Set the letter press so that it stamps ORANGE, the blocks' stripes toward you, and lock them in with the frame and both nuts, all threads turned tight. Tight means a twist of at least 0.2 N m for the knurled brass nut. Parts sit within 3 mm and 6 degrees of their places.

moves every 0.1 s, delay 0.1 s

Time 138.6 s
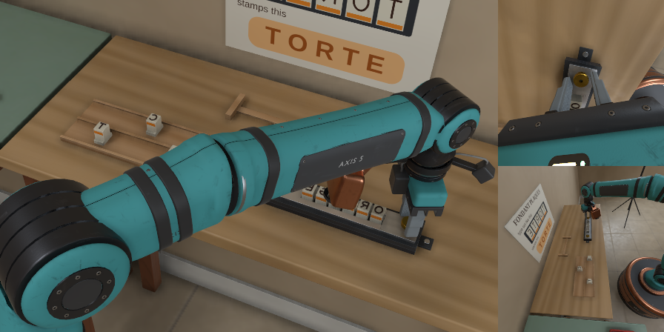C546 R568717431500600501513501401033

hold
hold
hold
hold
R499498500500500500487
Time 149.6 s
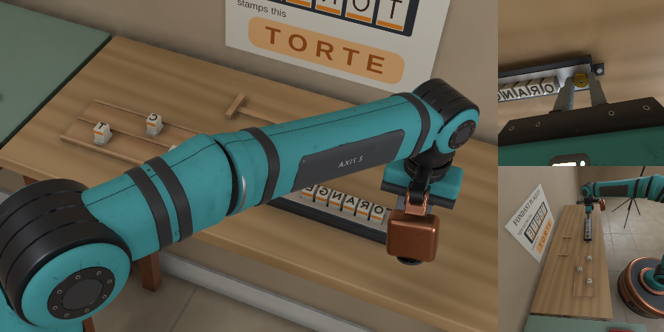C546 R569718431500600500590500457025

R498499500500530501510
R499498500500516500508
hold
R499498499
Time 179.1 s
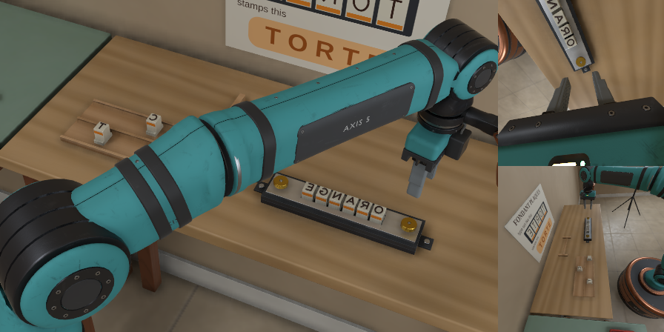C546 R569694431500600500558500582039

hold
hold
hold
hold
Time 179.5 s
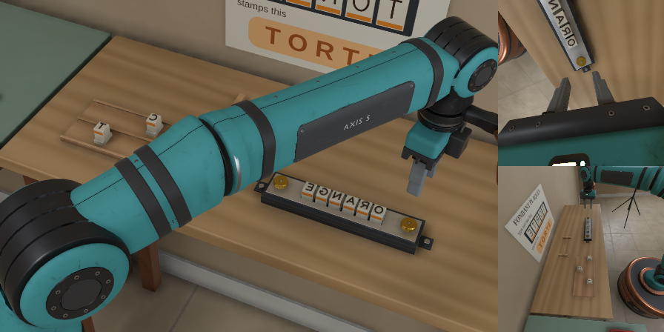C546 R569693431499600500558501582039

hold
hold
hold
hold
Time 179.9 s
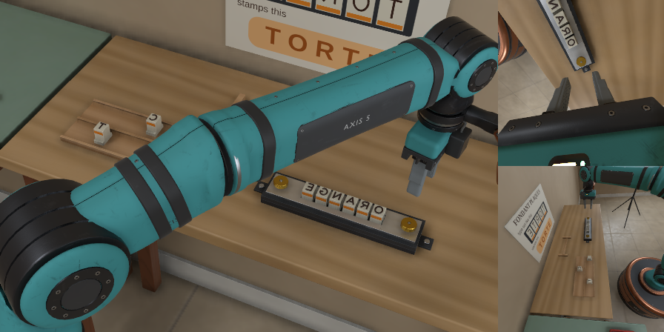C546 R569693431499600500558501582039

hold
hold
hold
hold
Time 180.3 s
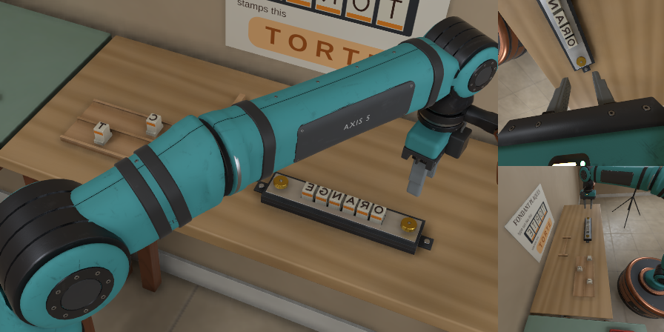C546 R569693431499600500558501582039

done
